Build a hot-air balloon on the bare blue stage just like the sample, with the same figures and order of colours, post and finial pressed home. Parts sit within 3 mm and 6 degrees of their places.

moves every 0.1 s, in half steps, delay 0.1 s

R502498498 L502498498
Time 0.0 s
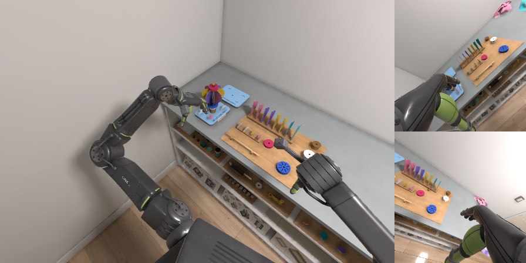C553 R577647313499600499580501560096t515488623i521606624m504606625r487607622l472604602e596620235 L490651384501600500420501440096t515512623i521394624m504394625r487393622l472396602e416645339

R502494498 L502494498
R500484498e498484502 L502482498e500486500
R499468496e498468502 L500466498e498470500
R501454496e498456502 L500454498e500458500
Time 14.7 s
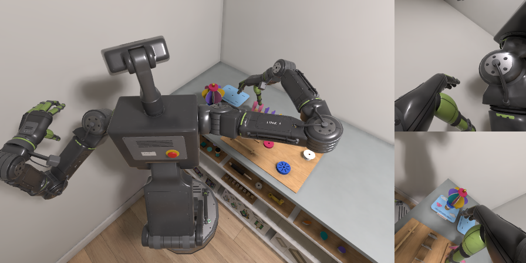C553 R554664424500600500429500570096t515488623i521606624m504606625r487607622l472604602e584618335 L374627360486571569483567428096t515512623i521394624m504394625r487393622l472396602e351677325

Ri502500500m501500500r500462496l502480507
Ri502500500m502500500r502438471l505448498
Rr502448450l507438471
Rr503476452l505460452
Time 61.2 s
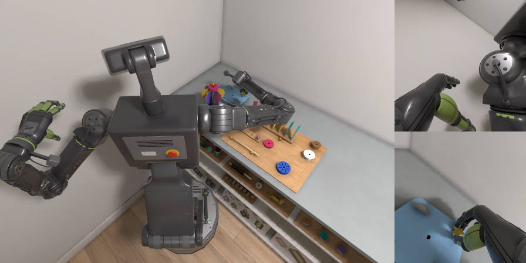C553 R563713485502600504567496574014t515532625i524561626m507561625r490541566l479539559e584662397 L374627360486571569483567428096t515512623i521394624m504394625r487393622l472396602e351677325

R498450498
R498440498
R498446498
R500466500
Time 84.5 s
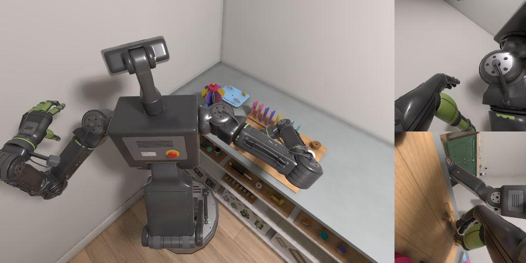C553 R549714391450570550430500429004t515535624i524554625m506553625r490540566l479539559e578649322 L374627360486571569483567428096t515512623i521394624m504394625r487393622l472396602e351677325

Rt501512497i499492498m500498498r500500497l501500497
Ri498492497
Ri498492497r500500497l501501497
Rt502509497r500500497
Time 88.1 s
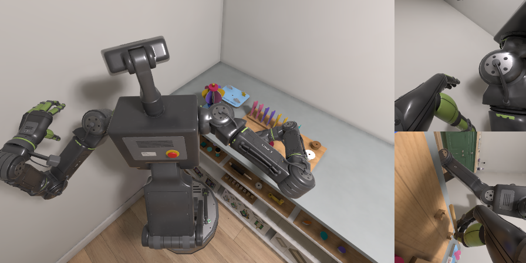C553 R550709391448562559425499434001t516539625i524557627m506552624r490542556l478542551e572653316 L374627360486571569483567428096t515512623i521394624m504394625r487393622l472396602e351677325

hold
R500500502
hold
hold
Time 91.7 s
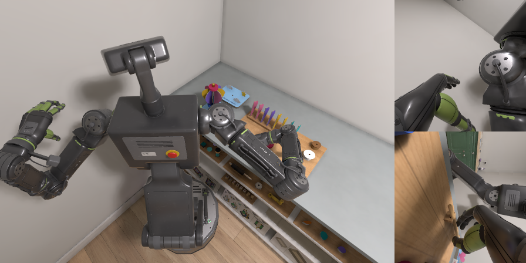C553 R550714392449563558425500434022t515528624i524565625m507566625r490541565l479540559e570660316 L374627360486571569483567428096t515512623i521394624m504394625r487393622l472396602e351677325

R485502512490488489500l500499501
R487502510490488489500
R493502507
hold
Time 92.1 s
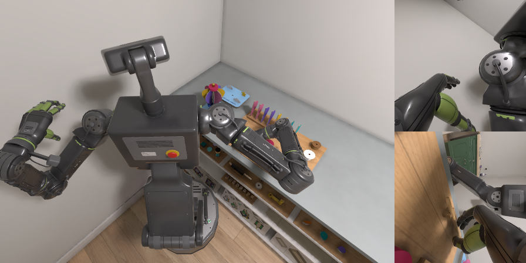C553 R548715393449570549431500428022t515528624i524565625m507566625r490540566l478539560e575658321 L374627360486571569483567428096t515512623i521394624m504394625r487393622l472396602e351677325

hold
hold
Rt500505500i500496500m500495500
hold
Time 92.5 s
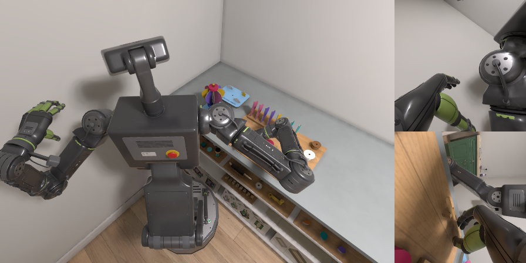C553 R548715393449570549431500428022t515529624i524565625m507565625r490540566l478539560e575658322 L374627360486571569483567428096t515512623i521394624m504394625r487393622l472396602e351677325

Rt499505500i500495500m500495500
Rt499504500i500495500m500495500
Rt500504500i500495500m500495500
Rt500505500i500495500m500495500
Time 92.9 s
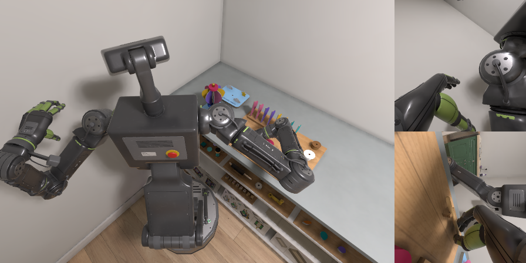C553 R548715393449570549431500428009t515535624i524558625m507558625r490540566l478539560e575658322 L374627360486571569483567428096t515512623i521394624m504394625r487393622l472396602e351677325

Rt500505500i500495500m500495500
Rt500501500i500495500m500495500
Rt500503499i500499499m500498499
Rt501508497i499498498m499497498r500500498l501501498
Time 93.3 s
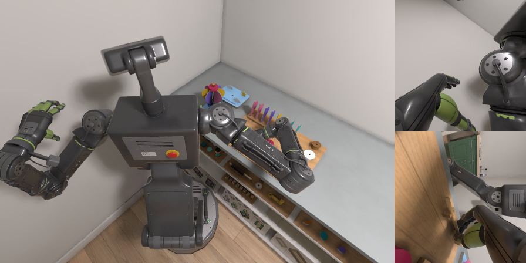C553 R548715393449570549431500428003t515536625i524554626m507554626r490540566l478539560e575658322 L374627360486571569483567428096t515512623i521394624m504394625r487393622l472396602e351677325

Rt501513495i499497498m499497497r500500497
Rt501511496r500500497l501501497
Rt501510497i499495499m500495498r500500497
Rr500500497l500500498
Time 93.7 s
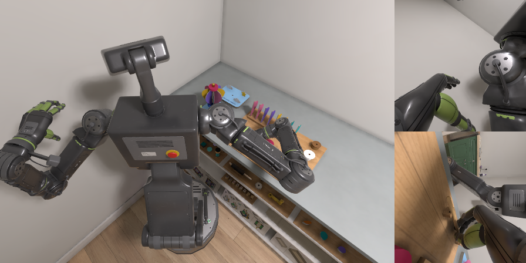C553 R548715393449570549431500428001t515539624i524555625m506555625r490540563l479540557e575658322 L374627360486571569483567428096t515512623i521394624m504394625r487393622l472396602e351677325

Rr500500497l500500498
hold
Rr500501497l500501498
R498490502
R498476502i499495498r500501497l500501498
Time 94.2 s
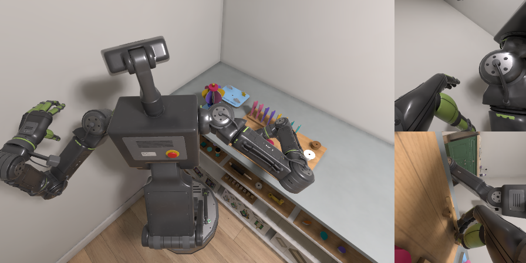C553 R548715393449570549431500428001t515538624i524554626m506554625r490540559l479540554e575658322 L374627360486571569483567428096t515512623i521394624m504394625r487393622l472396602e351677325

R500458502
R500442502r500501498l500501498
R498428500e492490487
R498418500e495488493
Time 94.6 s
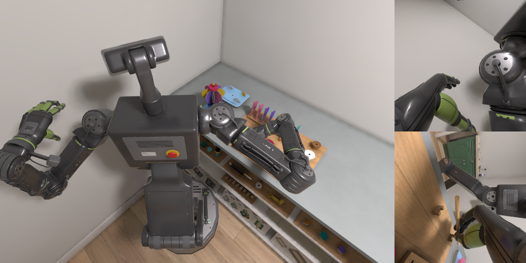C553 R548707393449571549431500428000t515539624i524554625m506554625r490541557l478541552e575655320 L374627360486571569483567428096t515512623i521394624m504394625r487393622l472396602e351677325

R498418502r500502499e497488494
R498430502e500488498
R498452502e500492498
R498478502e498502498
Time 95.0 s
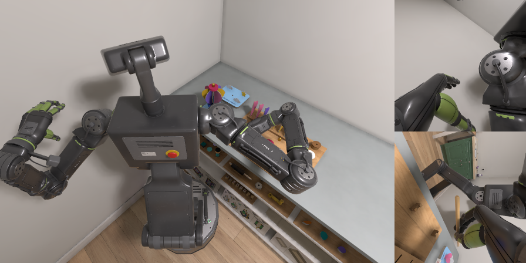C553 R547690393449571549431501428000t515539624i524554625m506554625r490543555l478542551e574653319 L374627360486571569483567428096t515512623i521394624m504394625r487393622l472396602e351677325

Re498502498
R500500502
hold
Rt500501501i499499500m499500500
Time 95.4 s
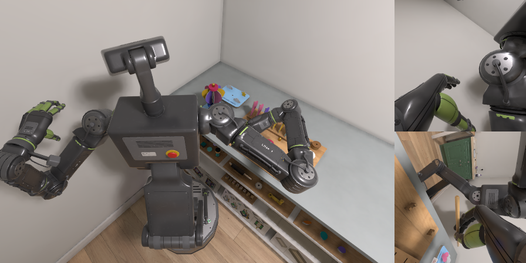C553 R547687393449570549431500428000t515539624i524554625m506554625r490543555l478542551e574652319 L374627360486571569483567428096t515512623i521394624m504394625r487393622l472396602e351677325

hold
Rt500502500m499500499
Rt501504499i499497499
Rt501502499
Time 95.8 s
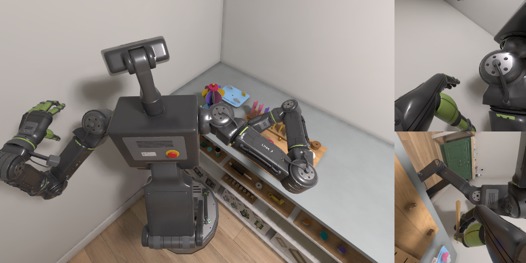C553 R547687393449570549431500428002t514538625i524555626m505555626r490543555l478542551e574652319 L374627360486571569483567428096t515512623i521394624m504394625r487393622l472396602e351677325

Rt500500499i499498499m499498499
hold
hold
Rt501505499i499500500m499499501
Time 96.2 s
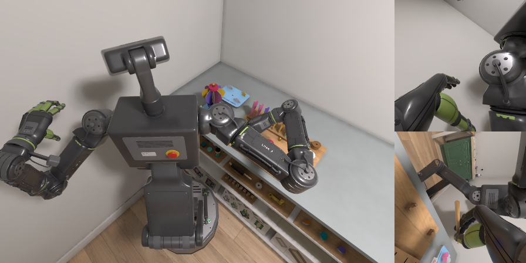C553 R547687393449570549431500428003t514537625i523554625m504554625r490543555l478542551e574652319 L374627360486571569483567428096t515512623i521394624m504394625r487393622l472396602e351677325

Rt501507499
Rm500500501
Rt501506499i499498500
Rt501504499i499497499m501501500
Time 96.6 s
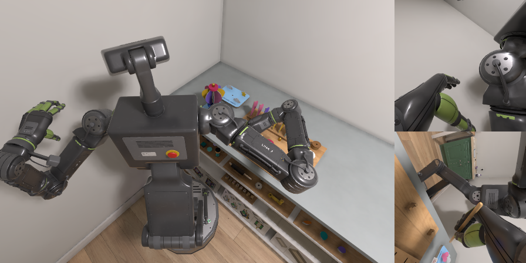C553 R547687393449570549431500428000t515540624i522555626m504554626r490543555l478542551e574652319 L374627360486571569483567428096t515512623i521394624m504394625r487393622l472396602e351677325

R499496510496504499500t500500499i499496499m501502500
R499494524492512497500
R497492539489520495500
R497490549487528494500
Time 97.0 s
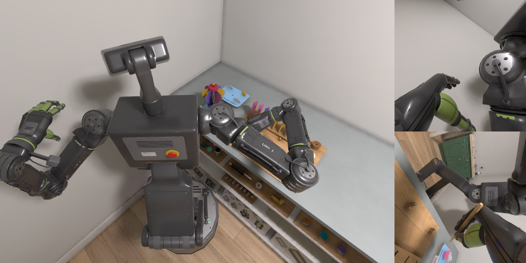C553 R548687395452572549428499431001t514539624i521554626m505556626r490543555l478542551e576651320 L374627360486571569483567428096t515512623i521394624m504394625r487393622l472396602e351677325

R495490555485530492500t500501500i499502500m499496498
R496488557485532492500
R496488557485532492500m500496498
R497490555483532492500t501502501m500497499e522488531
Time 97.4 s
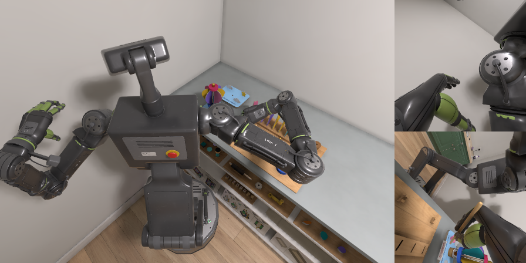C553 R547686407467580550415497448002t514538624i521555626m504555625r490543555l478542551e581648326 L374627360486571569483567428096t515512623i521394624m504394625r487393622l472396602e351677325

R498490557483532494500i501499499e523488537
R498488559485532494500t500503499i501498499m500498500e522490543
R498488557483532496500e522482543
R498490557483532496500e521484548
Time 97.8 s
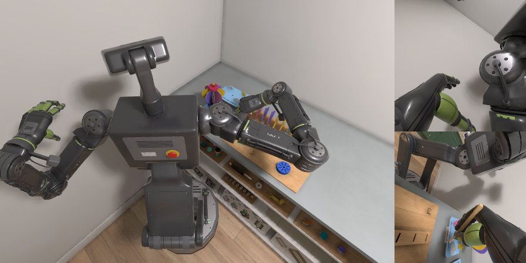C553 R547684418483588545405497470001t515539626i521555625m504553625r490543555l478542551e586645335 L374627360486571569483567428096t515512623i521394624m504394625r487393622l472396602e351677325

R498490557483532496500
R498488559484532498500
R498490559482530500500
R498490559482530502500
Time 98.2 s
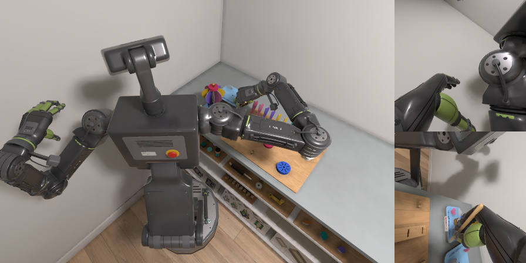C553 R547682430495594535400497494000t515539625i522555625m504553625r490543555l478542551e591641347 L374627360486571569483567428096t515512623i521394624m504394625r487393622l472396602e351677325

R498490559484532502500
R498490559484532502500
R498490557482532504500
R500490559483532506500
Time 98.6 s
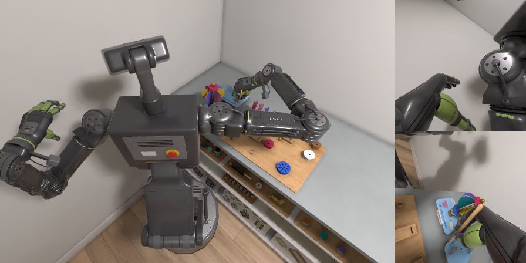C553 R547681442501597523402497517000t515539625i522555625m504553625r490543555l478542551e593638360 L374627360486571569483567428096t515512623i521394624m504394625r487393622l472396602e351677325

R502490558485532508500
R502490558485530508500
R500490559485530508500
R500492559485532510500
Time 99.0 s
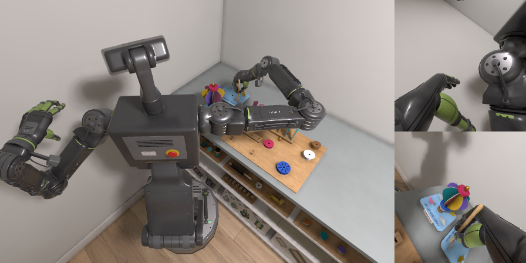C553 R548679454499600510409495540000t515539625i522555625m504553625r490543555l478542551e593637372 L374627360486571569483567428096t515512623i521394624m504394625r487393622l472396602e351677325

R502492558487532512500
R502492558487532512500
R502492558487530512500
R502492556487530512500
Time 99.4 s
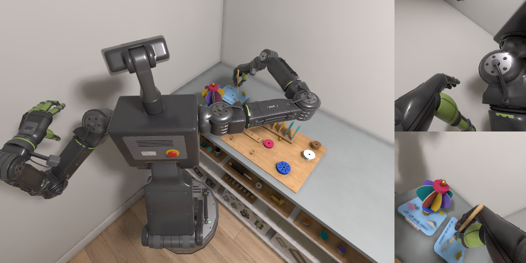C553 R547677466493600500421494562000t515539625i522555625m504553625r490543555l478542551e592636382 L374627360486571569483567428096t515512623i521394624m504394625r487393622l472396602e351677325

R502490556488532514500
R502490556490532514500
R502498556490530514500e487492538
R503510554490530514500e489494536
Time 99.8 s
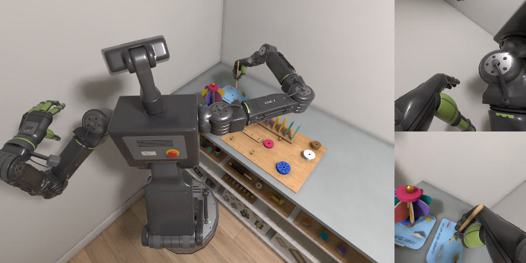C553 R548676478482598493439494579000t515539625i522555625m504553625r490543555l478542551e590635391 L374627360486571569483567428096t515512623i521394624m504394625r487393622l472396602e351677325

R502526544491524509500e490502530
R501550524495514505500e494510517
R499562510e499514506
R500558502e500514502
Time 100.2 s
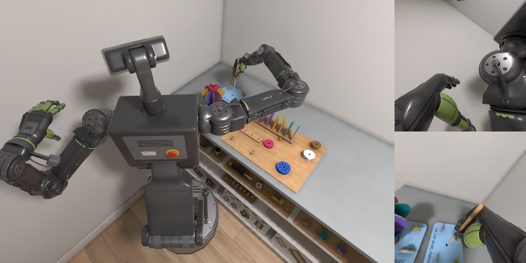C553 R548682486474596490453496588000t515539625i522555625m504553625r490543555l478542551e588635397 L374627360486571569483567428096t515512623i521394624m504394625r487393622l472396602e351677325

R498542500
R498520500
hold
hold
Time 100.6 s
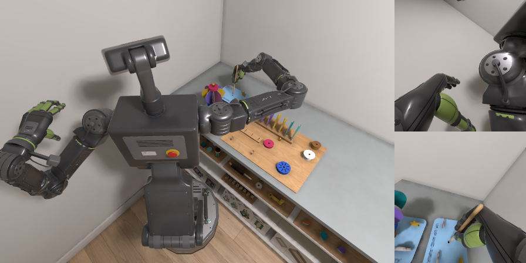C553 R548691487473596491454496588000t515539625i522555625m504553625r490543555l478542551e588637398 L374627360486571569483567428096t515512623i521394624m504394625r487393622l472396602e351677325

hold
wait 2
R496508501500500498500
R494514501502500498500
R494510501
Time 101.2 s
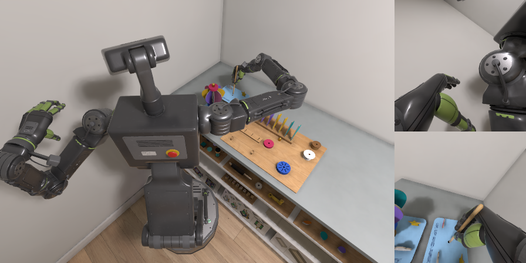C553 R547692486474596491453496588000t515539625i522555625m504553625r490543555l478542551e588637398 L374627360486571569483567428096t515512623i521394624m504394625r487393622l472396602e351677325

hold
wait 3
R498502502
R498504502498500498500
R498504502
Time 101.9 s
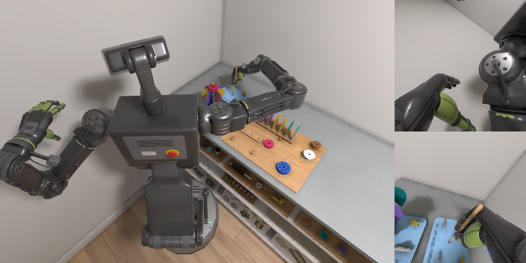C553 R547693487475596491453496588000t515539625i522555625m504553625r490543555l478542551e588638398 L374627360486571569483567428096t515512623i521394624m504394625r487393622l472396602e351677325

R498504502
R498504502
R498506500
R500506500
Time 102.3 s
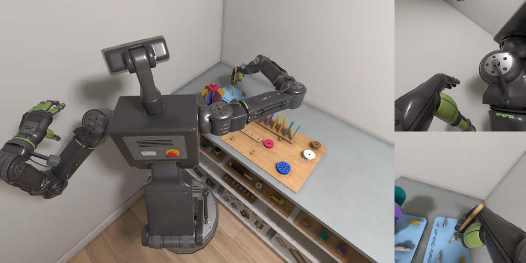C553 R546694487475596491453497588000t515539625i522555625m504553625r490543555l478542551e588638399 L374627360486571569483567428096t515512623i521394624m504394625r487393622l472396602e351677325

R500506500
R500504502
hold
hold
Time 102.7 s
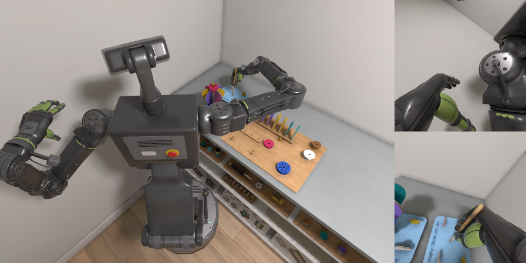C553 R547696487475596491453497588000t515539625i522555625m504553625r490543555l478542551e587639399 L374627360486571569483567428096t515512623i521394624m504394625r487393622l472396602e351677325

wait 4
R498500500
hold
hold
hold
R500502500
R500506500
R498510500
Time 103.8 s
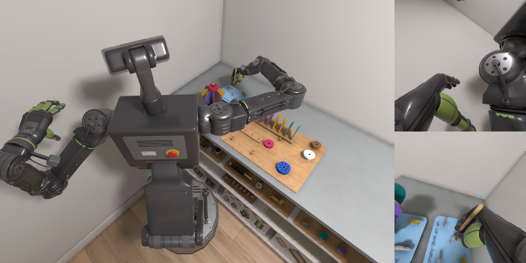C553 R547696486475596491453497588000t515539625i522555625m504553625r490543555l478542551e587639399 L374627360486571569483567428096t515512623i521394624m504394625r487393622l472396602e351677325

R498510502
hold
hold
R498498500
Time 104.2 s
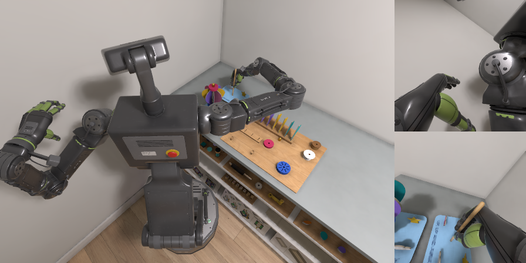C553 R546698487475596491453496588000t515539625i522555625m504553625r490543555l478542551e587639399 L374627360486571569483567428096t515512623i521394624m504394625r487393622l472396602e351677325

R498496500
R500494500
R500492502t499501500i499498500m500503500
hold
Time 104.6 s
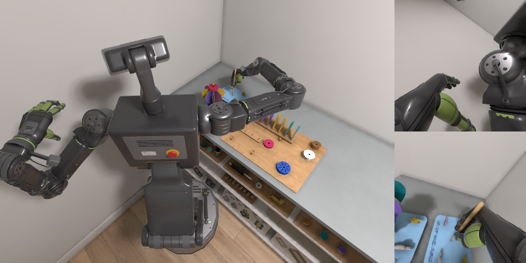C553 R546697486475596491453497588000t515539625i522555625m504553625r490543555l478542551e587639399 L374627360486571569483567428096t515512623i521394624m504394625r487393622l472396602e351677325

R498496502t499501499
Rt499500499i499497499m501501500
hold
Rt500501499i500497499m500499500
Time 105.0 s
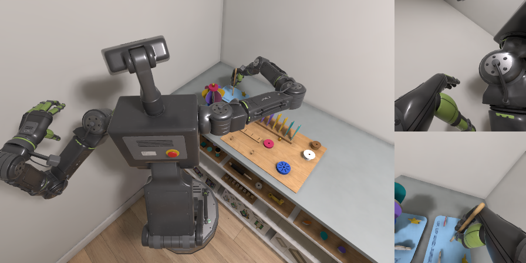C553 R546696486475596491453497588002t514538624i521555626m504556625r490543555l478542551e587639399 L374627360486571569483567428096t515512623i521394624m504394625r487393622l472396602e351677325

hold
hold
R500504500
R500510500
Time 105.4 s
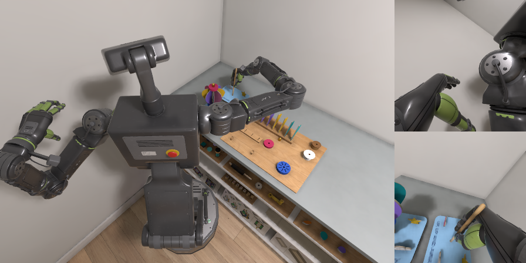C553 R546696486475596491453497588002t513537624i521553625m504555625r490543555l478542551e587639399 L374627360486571569483567428096t515512623i521394624m504394625r487393622l472396602e351677325

R500512500
R498512500
hold
hold
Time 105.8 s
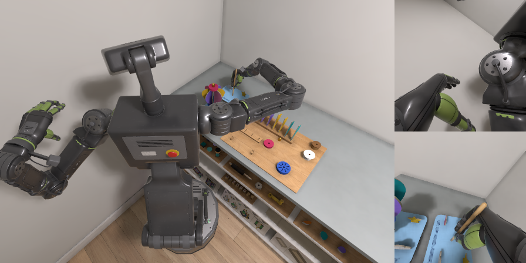C553 R546699486475596491453496588002t514538624i521553625m504555625r490543555l478542551e587640399 L374627360486571569483567428096t515512623i521394624m504394625r487393622l472396602e351677325

R500498502
R500496502
R500492502
R498492502
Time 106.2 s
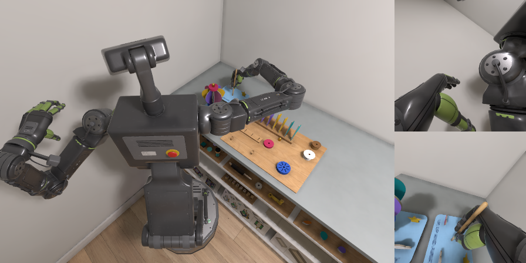C553 R546699486475596491453497588002t514538624i521553625m504555625r490543555l478542551e587640399 L374627360486571569483567428096t515512623i521394624m504394625r487393622l472396602e351677325

hold
R500498500502500500500
R500498500
hold
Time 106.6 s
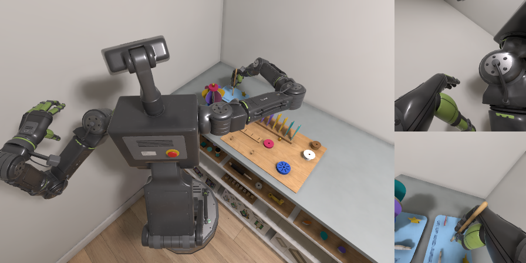C553 R546698486475596491453496588002t514538624i521553625m504555625r490543555l478542551e588639398 L374627360486571569483567428096t515512623i521394624m504394625r487393622l472396602e351677325

hold
R498500502t500501500i500501500
R498502502t501500500i500499500
Rt500498500i500502500m500502500
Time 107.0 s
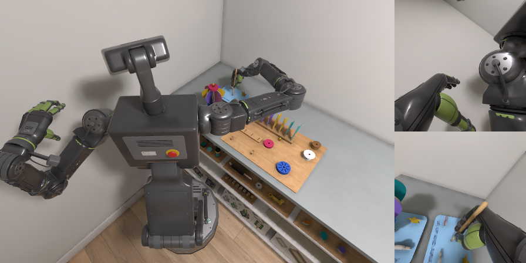C553 R546698486475596491453496588002t514537624i521553625m504555625r490543555l478542551e588639398 L374627360486571569483567428096t515512623i521394624m504394625r487393622l472396602e351677325

Rt500496500i499504500m499505500
Rt500490500i500514500m500510500r500499502l500499501
Rt501492500i501512500m501509500r500498506l501498505
Ri503507500m502506500r500499504l500499503
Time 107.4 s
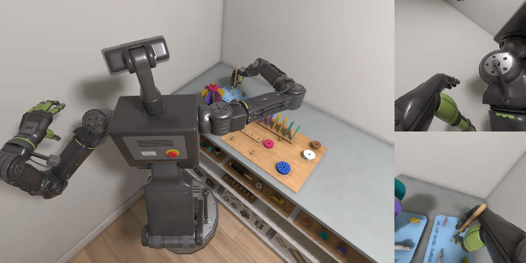C553 R546698486475597491453496588017t514531624i520562625m504562625r490543557l478541552e588639398 L374627360486571569483567428096t515512623i521394624m504394625r487393622l472396602e351677325

Rm502502500r500497504l501498503
Rr500499505l501498503
Ri501500500
R505500503t500494500i501506500m500506500r500501503
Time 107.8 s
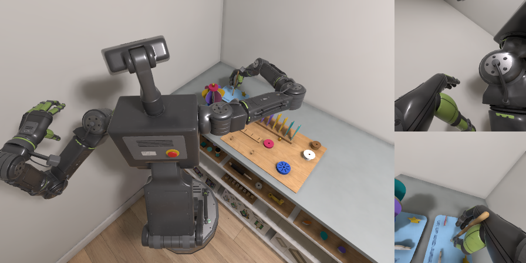C553 R546698486475597491453496588023t515528624i523566625m506566625r490540563l479538557e588639398 L374627360486571569483567428096t515512623i521394624m504394625r487393622l472396602e351677325

R522500511t500482500i500518500m500518500r500500502l500500501
R539498521t500481500i500519500m500519500l500500501
R557484531500504500500
R561466532500508500500t500494500l500501501
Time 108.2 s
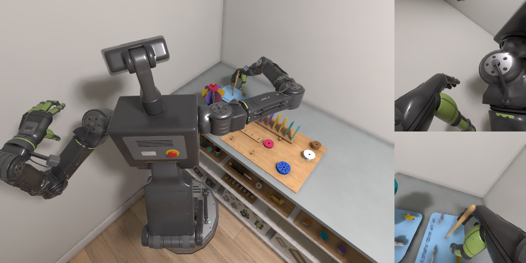C553 R552698489475596491454496589058t515511624i524584625m506584625r491540566l479538558e587640400 L374627360486571569483567428096t515512623i521394624m504394625r487393622l472396602e351677325

R537460521503520495500e503480495
R509460507505532493500l500501501
R494460499507536493500
R489462495505538495500
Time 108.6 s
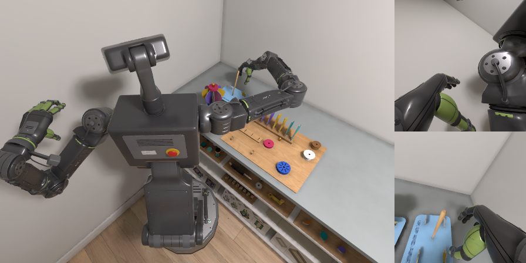C553 R559690493477597498470495595064t515507624i524586625m506586625r491540566l479539559e587637399 L374627360486571569483567428096t515512623i521394624m504394625r487393622l472396602e351677326

R490464497505538493500
R490466499505536493500
R490464499503536494500
R490464499503538494500
